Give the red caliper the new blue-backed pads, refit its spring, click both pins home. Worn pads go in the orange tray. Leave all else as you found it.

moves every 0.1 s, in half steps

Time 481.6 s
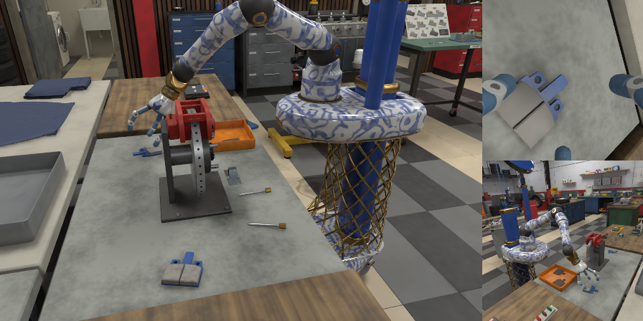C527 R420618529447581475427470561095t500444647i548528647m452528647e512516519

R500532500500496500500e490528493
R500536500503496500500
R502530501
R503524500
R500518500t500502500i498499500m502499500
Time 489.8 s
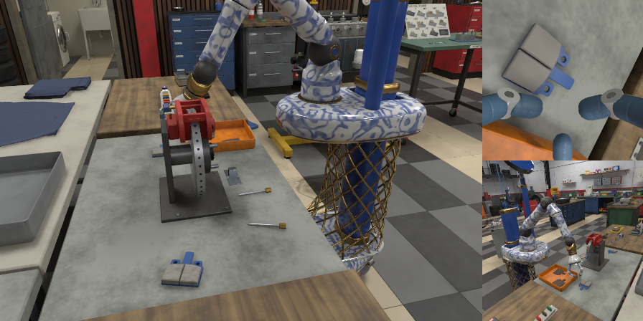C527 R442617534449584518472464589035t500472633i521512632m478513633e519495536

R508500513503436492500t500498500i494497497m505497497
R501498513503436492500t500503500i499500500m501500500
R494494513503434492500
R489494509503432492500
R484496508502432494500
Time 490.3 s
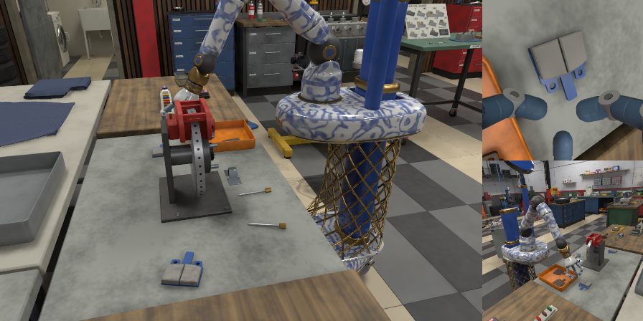C527 R443616536454588489423467554029t500476633i519511632m481511632e515492558

R480496508502434494500m499500500
R478496507502436494500i501500500
R478498504502442494500
R479498502502450494500
R477498501502446494500
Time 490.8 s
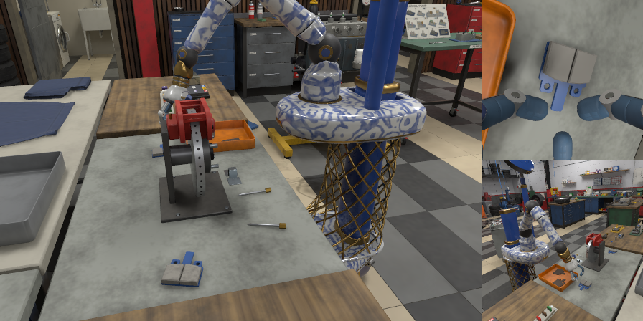C527 R439616537474591468404472500030t500477633i520511633m480511633e509499570

R474500502501438491500
R473504503501436491500
R473508503503436492500
R477516501502444494500
R483524500501456496500
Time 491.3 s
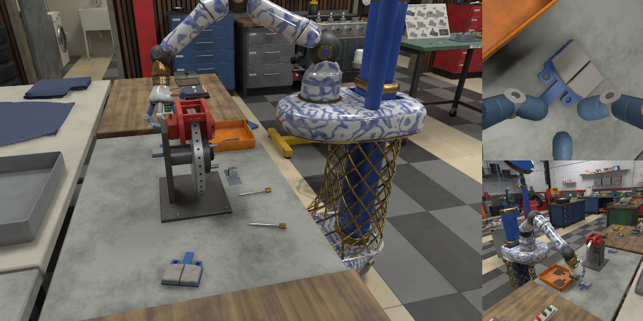C527 R432618537504593463421480442030t500477633i520511633m480511633e498515572

R490528500501474498500
R496528499501490498500
R498518499
hold
R501500498
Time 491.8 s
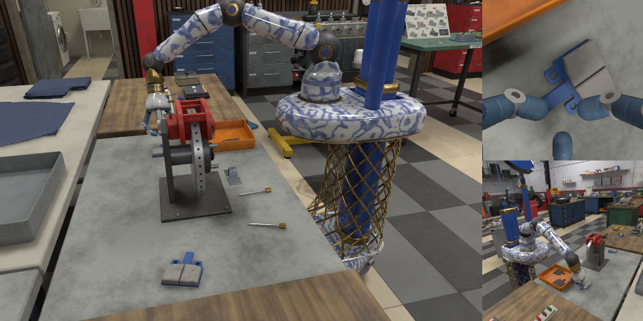C527 R431624537511593464429482432030t500477633i520511633m480511633e494523571

hold
R500502500
R501512498499498502500
R501524496500496503500
R501532496500494503500
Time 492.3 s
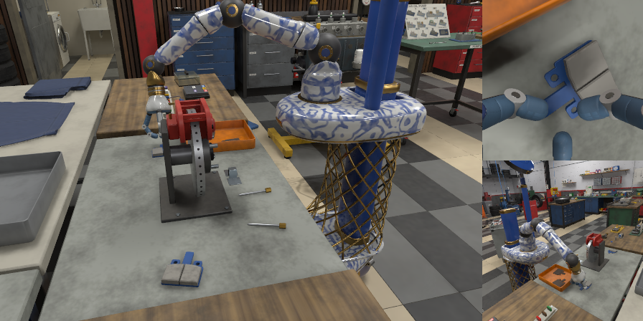C527 R431626537510593464430481431030t500477633i520511633m480511633e493524571

R501536496498494503500
R500530497
R501522498
R501514498
R500510500t500502500i498499500m502499500
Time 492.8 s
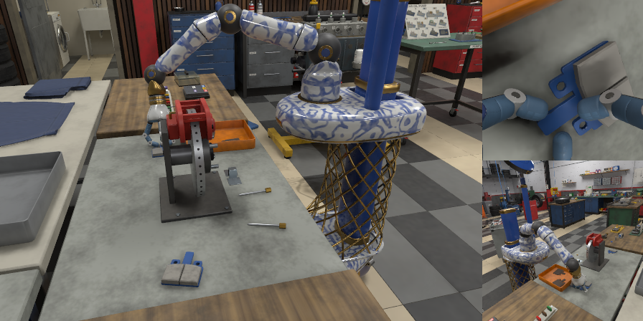C527 R431634536510592463432479430030t500477633i520511633m480511633e492529572

Rt500505500i496498500m504498500
Ri496498500m504498500
R500504500501502498500t500503501i496498500m504498500
Rt500497501i496498500m504498500
R500502500500502500500i496498500m500499500
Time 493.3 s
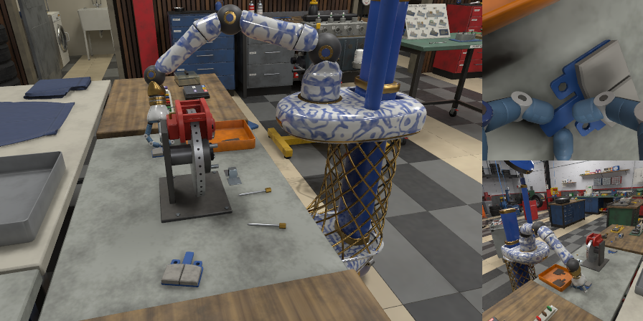C527 R431634536510593464431480430020t500482632i515509633m484510633e492529571

R501504498500502500500i496498500m499500500
Ri496497500m499500500
R502502501500502497500i496497500
R500502500500504497500i496497500
Ri495498500
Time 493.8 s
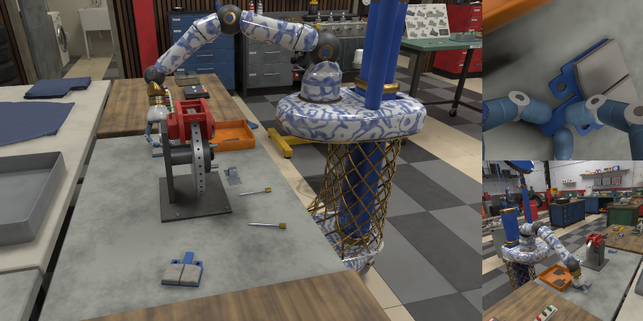C527 R431634536510593464430481431017t500481631i510505633m485510632e492530571

R500502500500502500500i495498500
R503502500500502500500i495498500
Rt500502500i498499498m502498499
Rt500504499i496497496m506496497
Rt500506497i495496494m508495495
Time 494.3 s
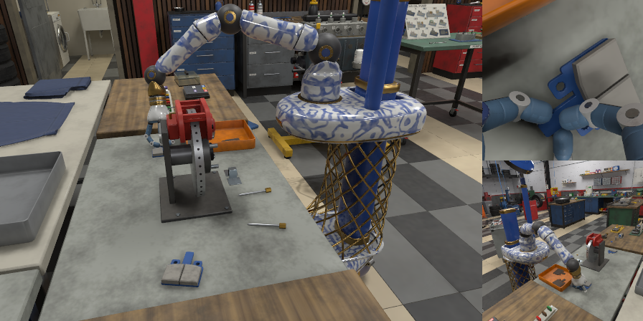C527 R431634536510593464429481432011t500482631i504503631m485509632e492529571

R500502500t500505498i496497496
Rt500505498i497498498
R500496500i499500500m507494496
R500490497
R501480496t500503499i501501501m505494496
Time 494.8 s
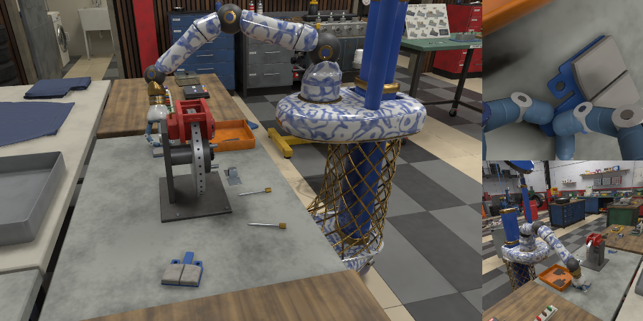C527 R431634536510593464429481432007t500483632i500500628m486510633e492529571

R501472496t500502499i503502502m503495497
R502468494t500501499i504502503
R504466488t500502499i502501502
R504464483m504495497
R507464480503500500500t500504498i499499499m504495496
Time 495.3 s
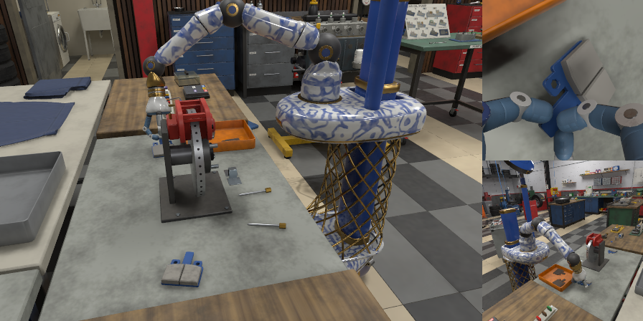C527 R432626534509593464429481433010t500482632i503502630m486509633e494523570

R508468479504500501500i498499499m505495496
R507472476506500502500t500505497i498499498
R507476473510500502500m506494495
R507478469515500503500
R510482468519500504500
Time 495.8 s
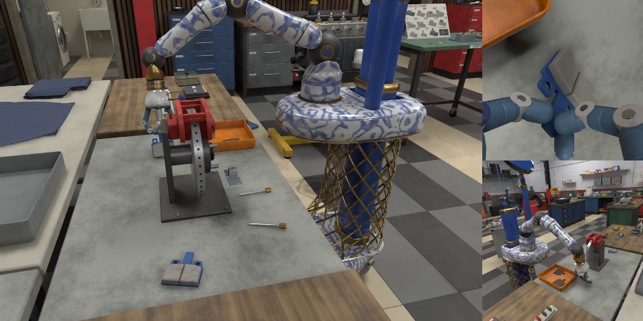C527 R434618526508596472429486431008t500482632i501501628m486510633e497515562

R509486470521500505500
R508490471520500507500t500503498i501501501m503494497
R507494473518500505500i502501502
R507496473518500505500t500503499m501495498
R508496471518500505500
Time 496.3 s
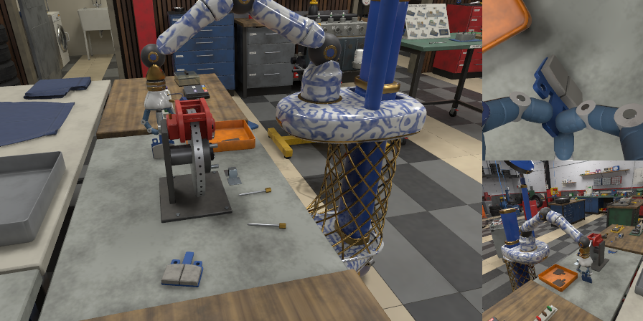C527 R436615519502600490430495429009t500481632i502501630m486509633e501511549

R506498475517500504500t500503499
R504500481512502504500
R502500490t500503498
hold
hold
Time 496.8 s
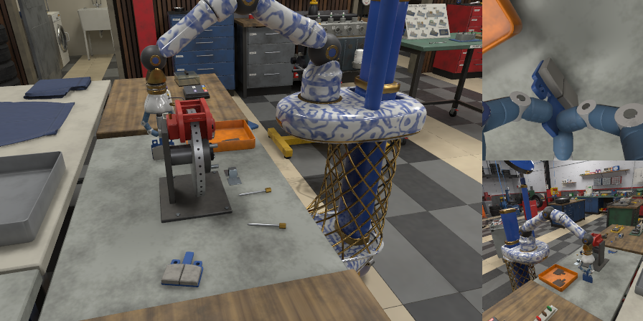C527 R437615515500600500429500429010t500481633i503502630m485509633e503511542

Rt500502499m501498499
Rt500501500m501500500
R500500500501502498500t500499500m499501500
Rt500498500i502501500m498501500
R500500500500502500500t500497500i503502500m497501500
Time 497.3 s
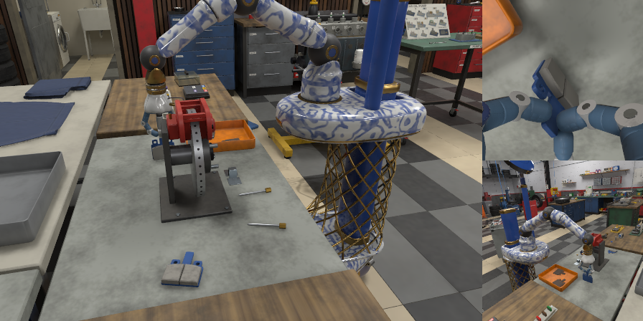C527 R437615515501600500429500430012t500480633i503502630m485510633e503512542

Rt500497500i503502500m497501500
Rt500493500i511506501m493504500
Rt500493500i516509502m493504500
Rt500496500i515509502m496502500
Rt500500499
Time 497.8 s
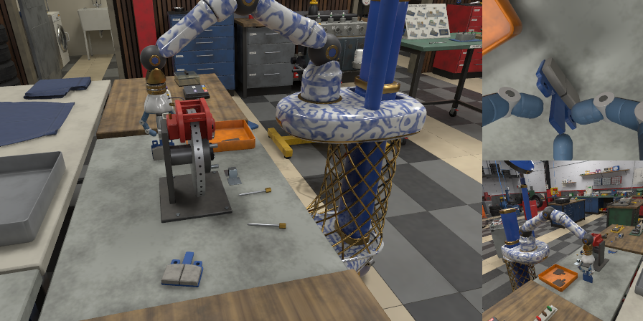C527 R437615515500600500428500431033t500473633i518510632m477514633e503512542

R500496500499502502500t500501500
R502488501494510505500t500501500
R502478501488522511500
R503472502480536518500
R507474505477548523500t500501500
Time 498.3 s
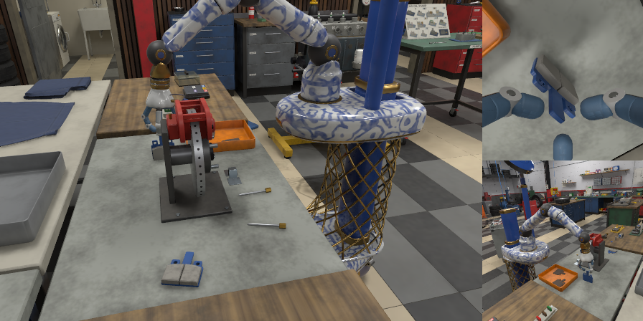C527 R437611515491599492418488444036t500474633i522513632m477513633e507504545

R509484504473552525500t500504498i496497498m505497497
R510494502472552526500t500503500i498499501m502498500
R510500502472552526500t500504498i496497498m505497497
R510504502472552526500t500507497i491495495m509495495
R509506504473550525500t500499501i501500501m499501501
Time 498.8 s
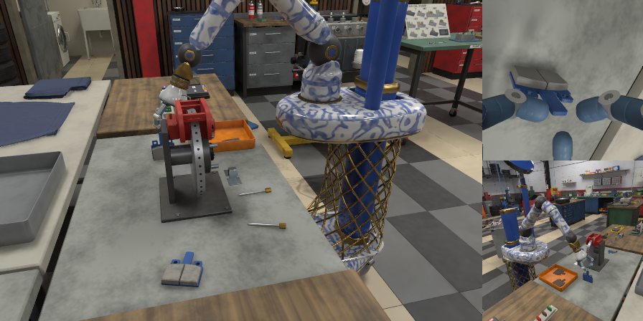C527 R438609516462590480409460491027t500478631i519511631m481511631e516493548

R508506503478544521500
R506506502484530516500
R503504500490518510500
Ri501501500
R500500500499502502500
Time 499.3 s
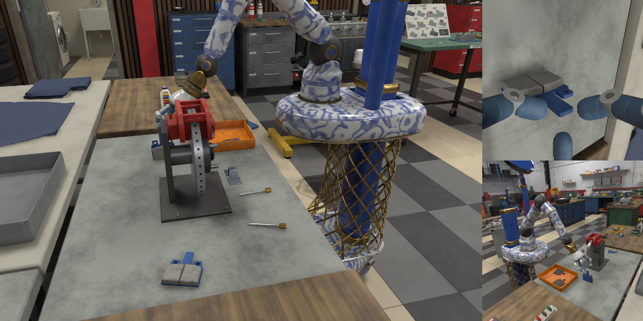C527 R439610517443580482419448526031t500476633i520511633m480512633e517492548

hold
hold
R497506498
R492512497
R488518496502498501500
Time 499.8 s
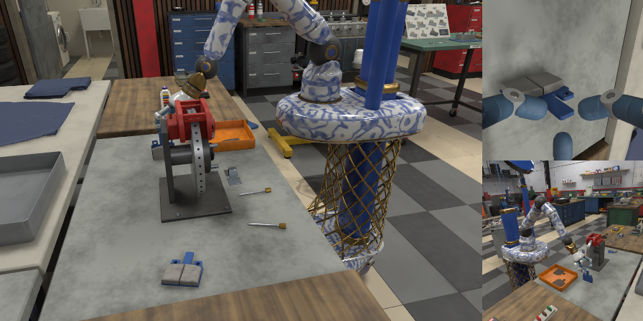C527 R439611516443580482419448526031t500476633i520512633m480512633e516493548

R486522495504498501500
R486520495
R491516496502498501500t500503500i498499500m502498500
R496508499t500506500i496498500m504497500
R498502499500502500500
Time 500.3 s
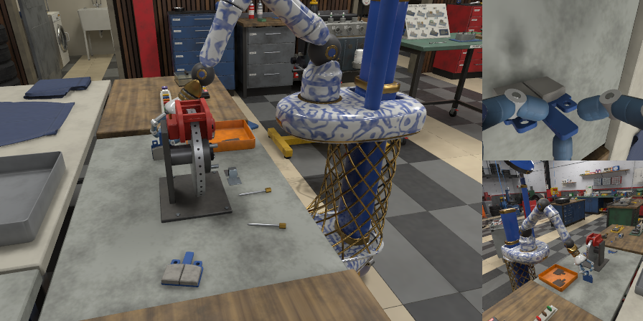C527 R436616516442580483419447524027t500479633i519511633m481511633e512497546

Rt500504500i496497500m504498500
R500500500497502500500t500503500i496497500m505498500
R500498503t500503500i496497500m504498500
R502498501498502499500t500504500i495498500m504498500
Rt500504500i495498500m504497500
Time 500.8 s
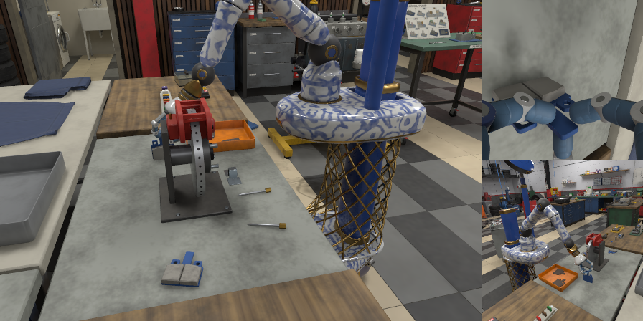C527 R436616516442580483419447526014t500485633i513507633m487508633e512497546

Rt500505500i495498500m504497500
R500500500498502499500t500505500i496497500m505497500
Rt500502500i500500499m500500499
Rt500503497i494497495m507496495
Rt500507493i489494490m512493489
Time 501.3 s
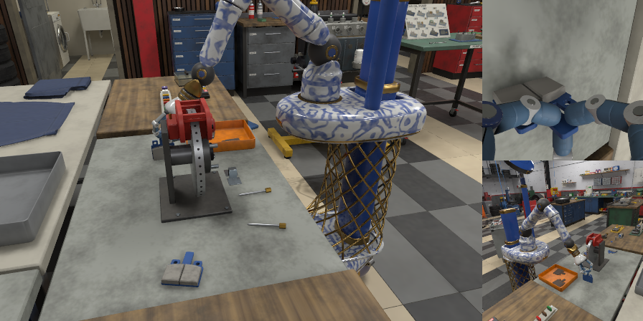C527 R436616515443580483419448528007t500490633i510505632m489506633e512497546

Rt500510491i485492488m517490486
Ri487495491
R500496500t500510493
R500484500i487495490
R501466498500498500500
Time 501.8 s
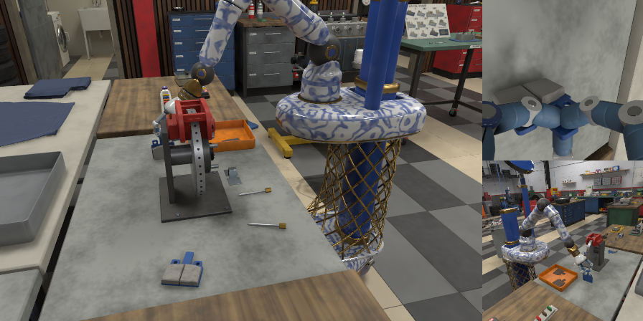C527 R436615515443580483419448528003t500491632i507501630m489506633e513497546

R502450490500490500500m517490486
R503436478500482500500
R504416459500468500500
R507400441502454501500
R508394437500448503500
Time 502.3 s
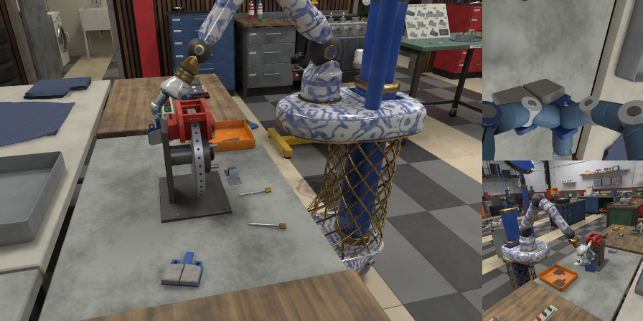C527 R437596506448580469415448507003t500491632i507501630m489506633e521488552

R507394434499446502500
R508392433500446500500e507490535
R512394430500446500500e502496518
R521400429498446499500e494502513
R524406434498446499500
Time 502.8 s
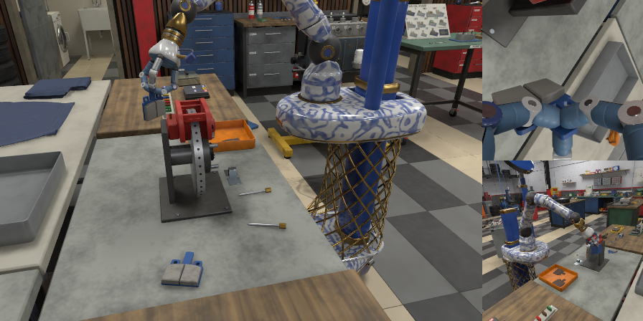C527 R441567486470580448422448465003t500491632i507501630m489506633e523485560

R532414434499448502500
R540424436499450502500
R554434438498452499500
R564442437498452499500
R571452437497452500500
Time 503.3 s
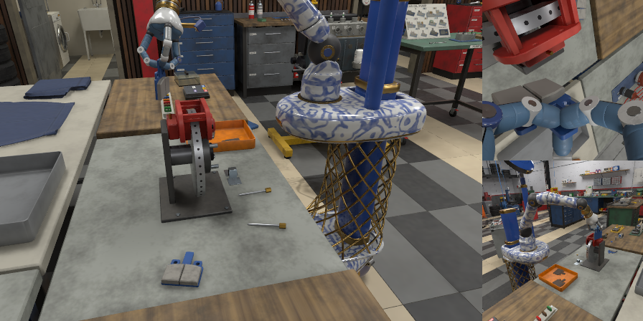C527 R454547468497579439447447434003t500491632i507501630m489506633e520488557

R573460441497456500500t500509494m518491485
R562476453500464500500
R547496465500472500500
R525514478498484499500
R507522493
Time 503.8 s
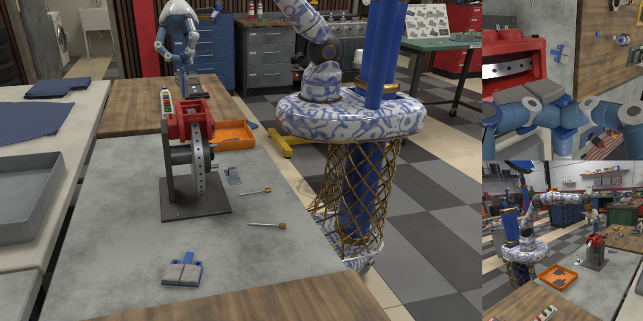C527 R469544456515579440469446422003t500491632i507501630m489506633e518490552

R502514501
R500504503500500500500
hold
hold
R499508502
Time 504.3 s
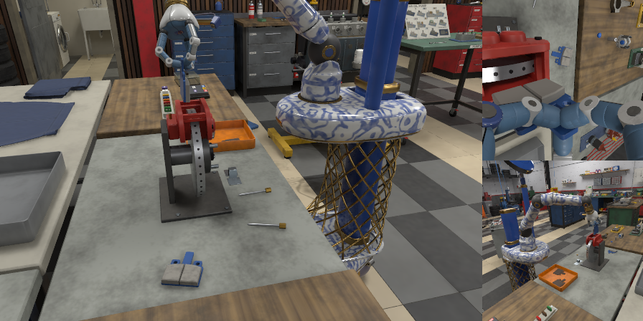C527 R469546456515579440469446422003t500491632i507501630m489506633e517491552

R497518500499502502500
R496522502499504502500
R496520502
R494516501
R494516498
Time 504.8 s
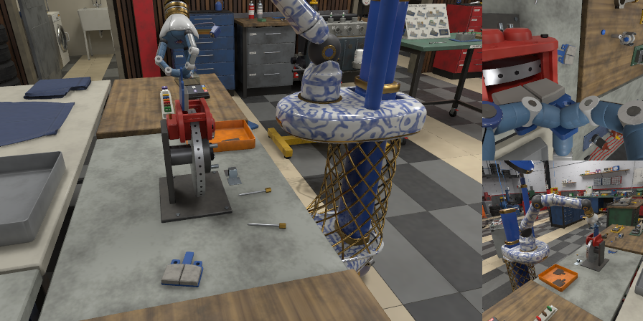C527 R468552456514578439468445422003t500491632i507501630m489506633e516491553

R494514498
R497510500
R499504502
R499500502
Rm519491484
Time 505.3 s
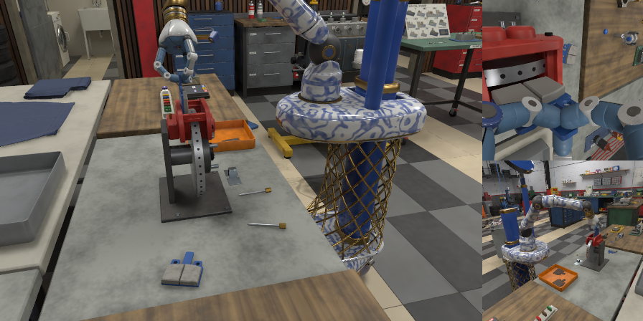C527 R467554456514578439468446422003t500491632i506501630m489506633e515492553

hold
hold
R500502500
R500508500
R500510500
R500510500
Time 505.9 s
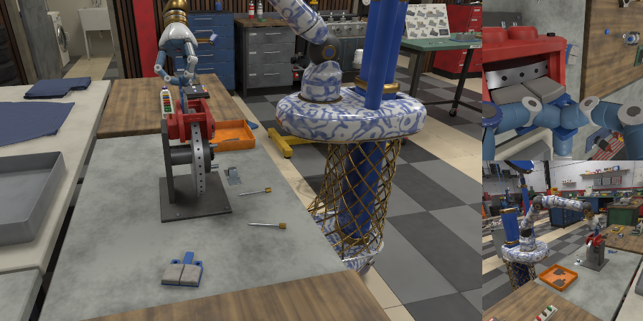C527 R468556456514578439468446422003t500491632i506501630m489506633e515493553

R499508502
R499508502498500499500
R500510500500500497500
R500510500
R500510500501500498500
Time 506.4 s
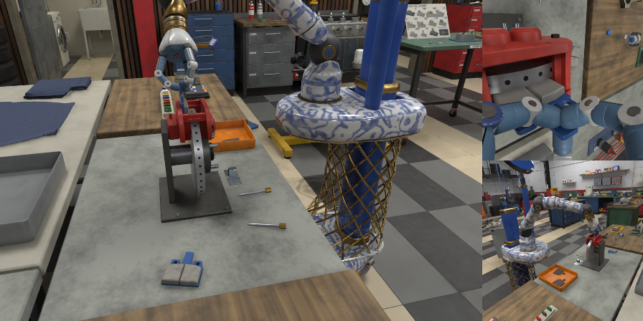C527 R468559456515578439467446422003t500491632i506501630m489506633e514494553

R499510502
R497510500501500498500t499508495
R500508500
R500508500
R500508500
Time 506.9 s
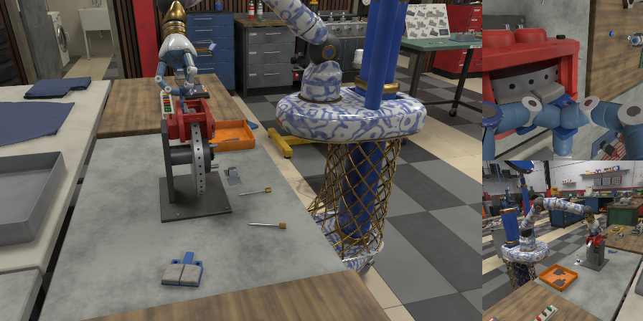C527 R467562456516578440466447422003t500491632i506501631m489506633e512495552

R500508500m520491483
R500510500
R499510502
R499510502
R500508500
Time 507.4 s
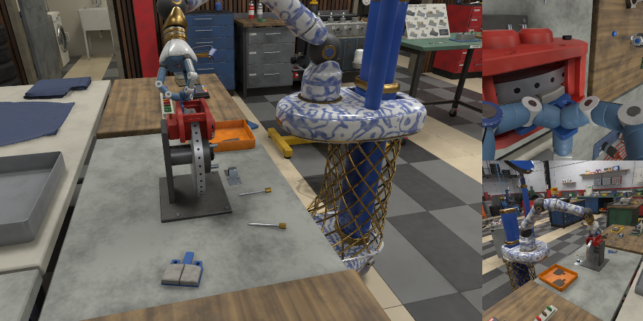C527 R467566456516578440466447422003t500491632i506501631m490506633e512496552

R500508500
R500510500
R499510502
R499508502
hold
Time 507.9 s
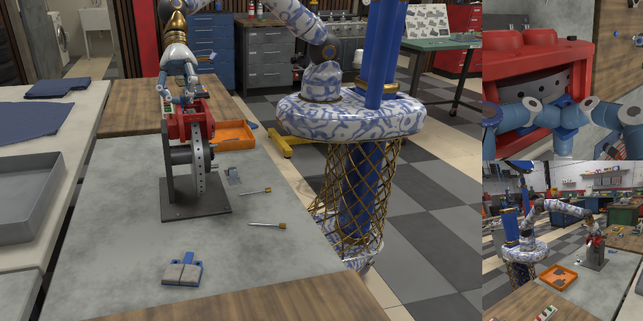C527 R467568456516578440466447422003t500491632i506502631m490507633e511497552

R500498500
hold
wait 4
Rt499506497i490496492m517493487
R499500502500500497500t500502499i496498497m507497496
R499500502500502497500t500499500i501500500m500500501
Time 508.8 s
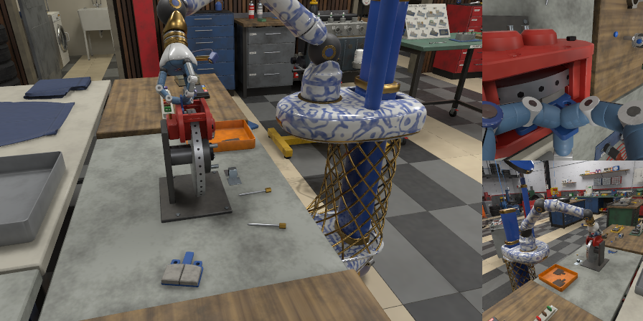C527 R467568456517578440465447422003t500491632i507502631m490507633e511497552

Ri501501500m499500500
R500500500t500498500i502501500m498501500
Rt500498499i502502499m498501499
Rt500494499i505504500m495502499
Rt500489500i510507501m492504499
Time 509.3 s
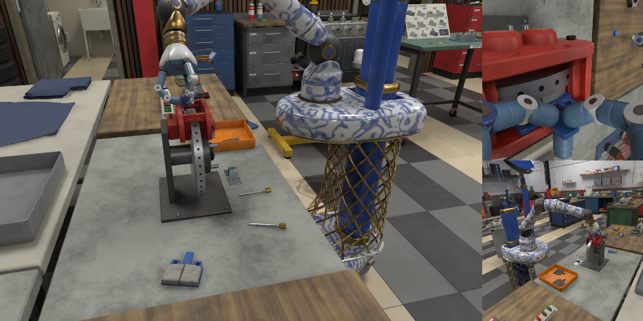C527 R467568456516578440465447423012t500486631i511504630m486508632e511497552

Rt500491501m494503500
Rt500495501i506505502m497502500
R500498503t500498501i503503501
R499486509t500498501
R498470513t500498501
